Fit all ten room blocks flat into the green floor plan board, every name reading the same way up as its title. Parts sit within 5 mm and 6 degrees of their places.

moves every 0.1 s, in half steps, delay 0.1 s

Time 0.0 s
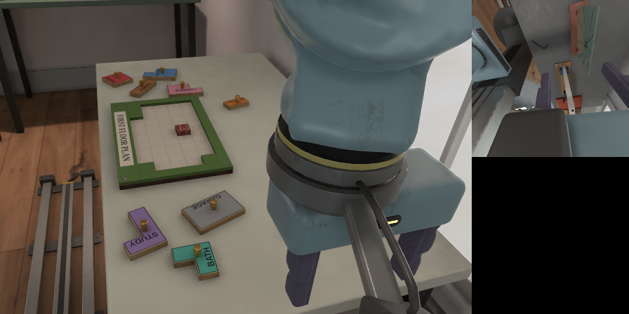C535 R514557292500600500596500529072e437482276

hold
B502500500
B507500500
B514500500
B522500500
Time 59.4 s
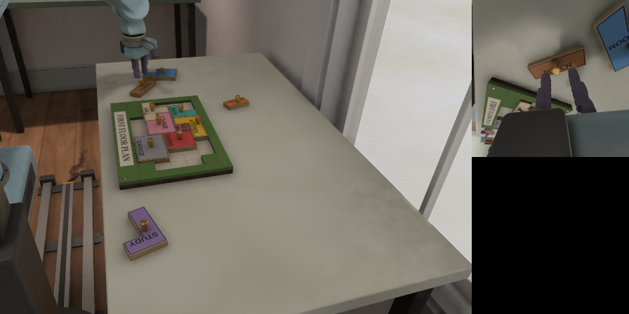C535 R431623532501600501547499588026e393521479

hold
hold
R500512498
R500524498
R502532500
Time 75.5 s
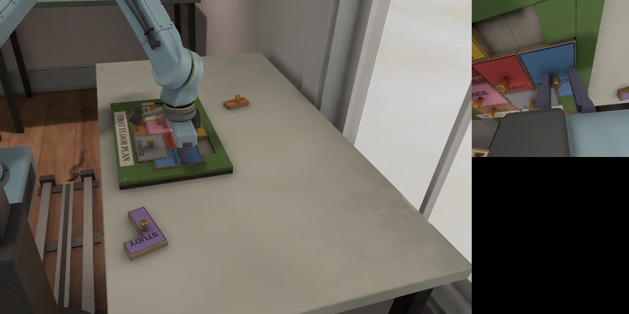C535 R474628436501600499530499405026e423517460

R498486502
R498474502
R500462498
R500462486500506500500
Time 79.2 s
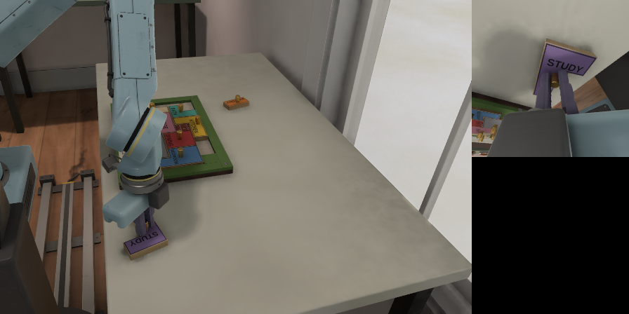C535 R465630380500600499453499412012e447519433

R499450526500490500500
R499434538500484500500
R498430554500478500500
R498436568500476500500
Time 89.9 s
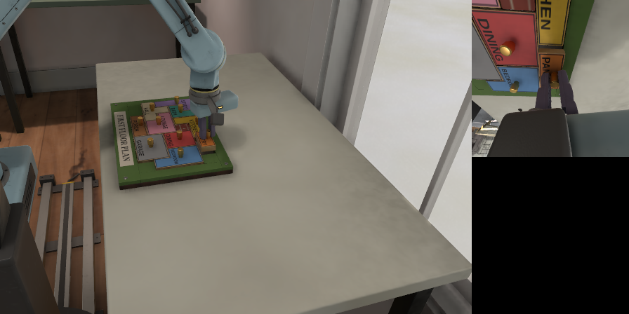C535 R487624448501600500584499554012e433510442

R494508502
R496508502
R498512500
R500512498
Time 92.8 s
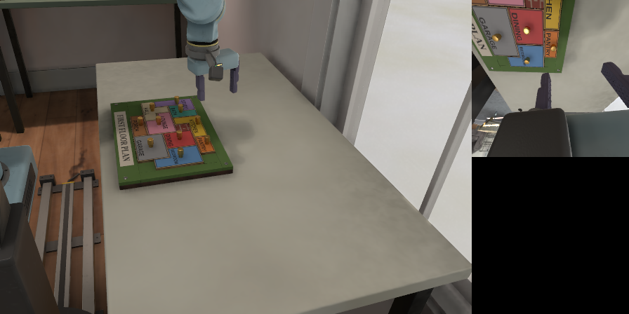C535 R486598448501600501585498553072e421499437

hold
hold
hold
hold
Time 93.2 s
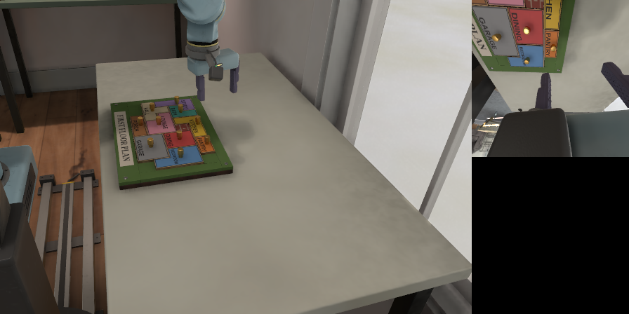C535 R486598448501600501585498553072e421499437

done
